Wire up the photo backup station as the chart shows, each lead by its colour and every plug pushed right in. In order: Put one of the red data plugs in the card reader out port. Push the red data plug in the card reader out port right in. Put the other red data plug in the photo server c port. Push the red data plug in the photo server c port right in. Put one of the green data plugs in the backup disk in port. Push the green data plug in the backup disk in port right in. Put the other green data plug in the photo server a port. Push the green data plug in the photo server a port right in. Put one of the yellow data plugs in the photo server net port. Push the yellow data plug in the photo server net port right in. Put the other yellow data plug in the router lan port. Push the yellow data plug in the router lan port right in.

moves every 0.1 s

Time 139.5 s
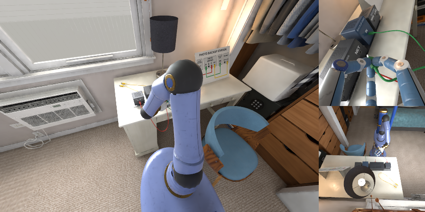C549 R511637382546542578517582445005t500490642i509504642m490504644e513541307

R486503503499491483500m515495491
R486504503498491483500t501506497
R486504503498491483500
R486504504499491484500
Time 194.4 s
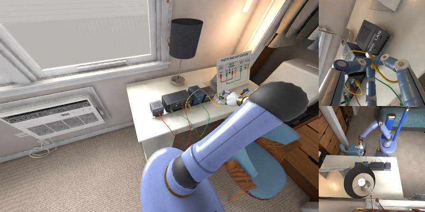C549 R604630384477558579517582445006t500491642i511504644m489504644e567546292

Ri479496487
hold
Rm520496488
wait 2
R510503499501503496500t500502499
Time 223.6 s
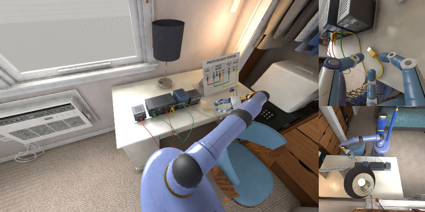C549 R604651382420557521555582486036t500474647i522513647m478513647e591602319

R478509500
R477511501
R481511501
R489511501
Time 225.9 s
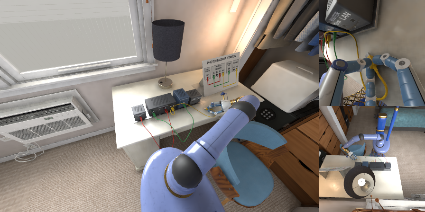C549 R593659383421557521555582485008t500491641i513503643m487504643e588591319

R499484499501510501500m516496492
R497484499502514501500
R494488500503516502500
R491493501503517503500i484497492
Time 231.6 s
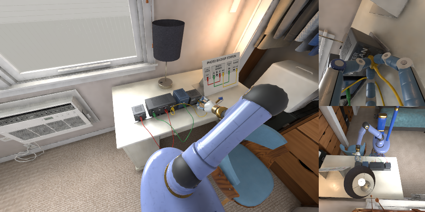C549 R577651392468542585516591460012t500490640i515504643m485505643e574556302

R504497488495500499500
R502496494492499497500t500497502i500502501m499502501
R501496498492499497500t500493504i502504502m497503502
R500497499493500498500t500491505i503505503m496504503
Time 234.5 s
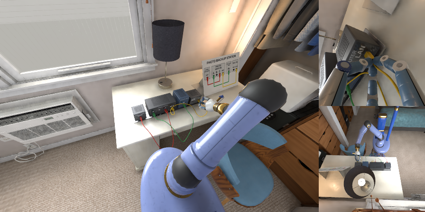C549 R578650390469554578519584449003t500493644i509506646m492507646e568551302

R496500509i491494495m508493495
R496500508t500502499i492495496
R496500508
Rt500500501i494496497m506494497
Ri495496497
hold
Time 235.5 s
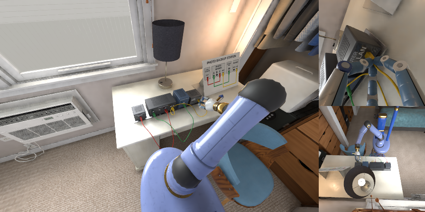C549 R578650391469555578520584449004t500494644i509506646m491507646e568551302

R499500499t500491502i503501500m497500499
Rt500488502i507504501m493504500
Rt500489502i507505501m492505501
Ri506504501
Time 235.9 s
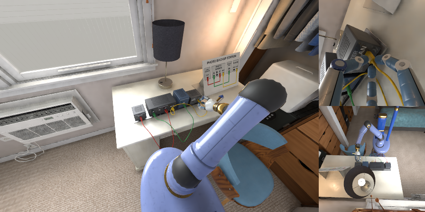C549 R577650391469554578519584450018t500482646i515508646m486508646e568551301

Ri503502500
Ri501500500
hold
R501494497
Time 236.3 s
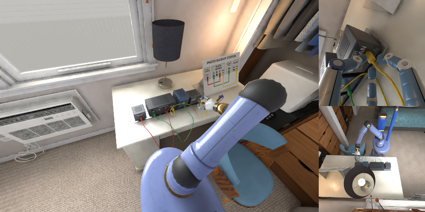C549 R577650391469554578519584450024t500480647i518510647m483510646e568551301

R503485493
R504475484
R505467475
R503462468
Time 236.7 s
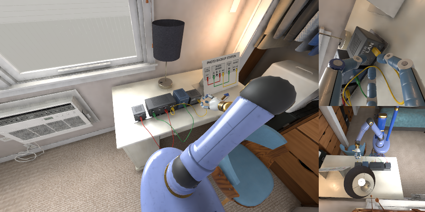C549 R579638382470554578520584450024t500480647i517510647m483510646e562545295

R499462465
R498464463t500495500i505503500m495503500
R497464463t500489500i510506500m490505500
R497469467t500484500i514508500m486508500
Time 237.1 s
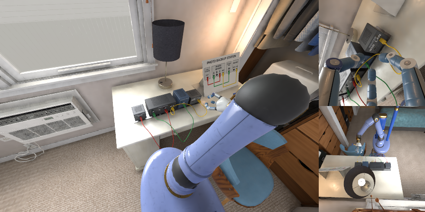C549 R579623367470554579520584450038t500472647i523513647m477513646e549536283

R497476475t500486500i512507500m488507500
R499485485
R500494493
R500499498
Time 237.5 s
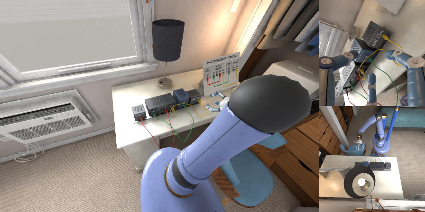C549 R578618361469554578520584449061t500461647i533519647m467519647e543534278

hold
hold
hold
hold
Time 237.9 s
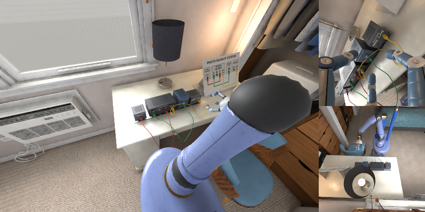C549 R578618361469554578520584449061t500461647i533519647m467519647e543534278

hold
hold
hold
hold
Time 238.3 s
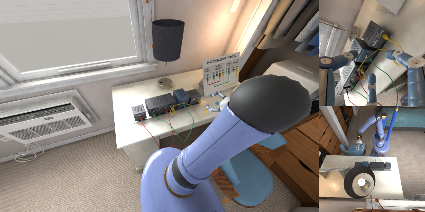C549 R578618361469554578520584449061t500461647i533519647m467519647e543534278

done
